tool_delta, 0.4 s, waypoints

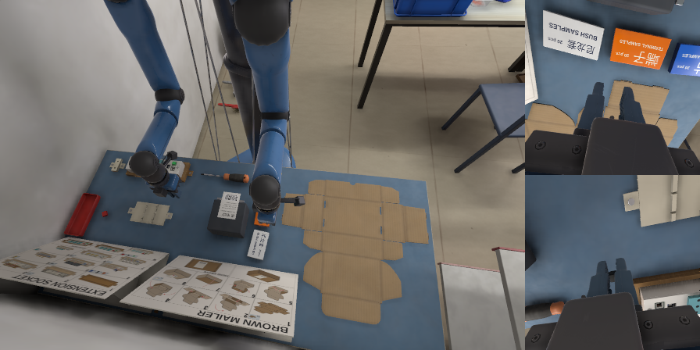R -403 835 355, 0 100 0, -99 0 17, 11. L -54 809 248, 0 100 0, 17 0 99, 24. Base. Camera 921, -9 89 44, 99 10 0

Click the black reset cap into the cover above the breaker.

R426549500500500499489 L500500500 B500500500
